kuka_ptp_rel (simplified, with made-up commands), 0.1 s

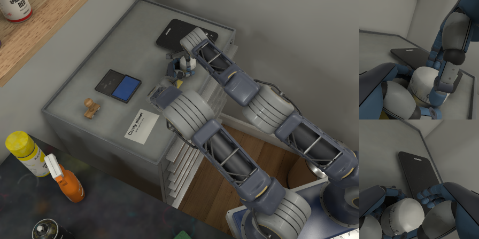R joints -50 61 -49 54 22 48 35, 848 170 62, -1 0 -100, 97 -25 -1, 72, tips 13 -4 104, 18 81 106, 3 82 106, -11 82 102. L joints 34 56 20 90 98 46 -70, 845 172 22, 22 -91 -35, -97 -24 0, 56, tips 13 -6 104, 20 -74 106, 5 -74 105, -8 -36 47. Torso joints 460. Camera 75 452 974, 50 -16 -85, -31 -95 0

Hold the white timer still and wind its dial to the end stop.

R: PTP_REL {A1 4.43, A2 -2.99, A3 8.12, A4 2.08, A5 1.05, A6 -3.92, A7 -13.63}
R: GRIP(72.6)
L: GRIP(40.5)
L: SET_thumb({thumb_x 0.5, thumb_y -2.6, thumb_z -1.0})
L: SET_index({index_x 0.0, index_y 1.5, index_z 0.0})
L: SET_middle({middle_x 0.3, middle_y 1.5, middle_z 0.0})
